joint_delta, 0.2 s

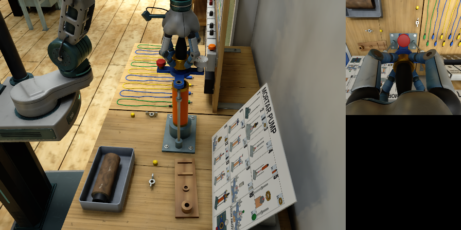R joints -38 55 17 71 2 92 -58, 568 -17 331, 0 0 -100, 78 63 0, 45, tips 0 -30 156, 31 0 157, 0 33 157, -32 0 157. Torso joints 575. Base. Camera 542 -793 794, 0 74 -67, 100 -1 -1

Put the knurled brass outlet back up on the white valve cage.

R494505501506514492487485t500528486i455503470m500453469r546503469 B500500500
